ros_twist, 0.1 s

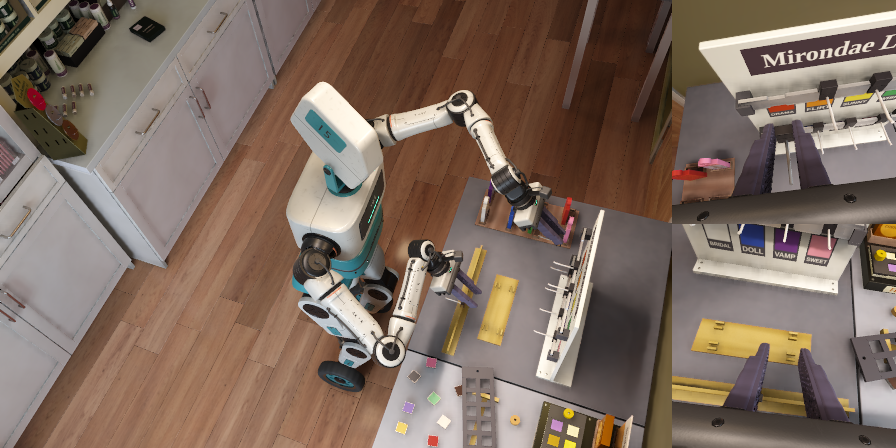R 478 -80 152, 63 -2 -77, -3 -100 0, 36. L 666 78 347, 65 -2 -76, -3 -100 0, 21. Base. Camera 590 -928 1897, -29 47 -83, 93 35 -13

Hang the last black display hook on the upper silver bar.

right_twist: {linear: {x: -0.129, y: 0.080, z: -0.173}, angular: {x: 0.01, y: 0.02, z: 0.04}}
right_gripper: {position: 0.036}
left_twist: {linear: {x: 0.116, y: 0.013, z: 0.074}, angular: {x: 0.00, y: 0.00, z: 0.00}}
left_gripper: {position: 0.015}
cmd_vel: {linear: {x: 0.000, y: 0.000}, angular: {z: 0.00}}
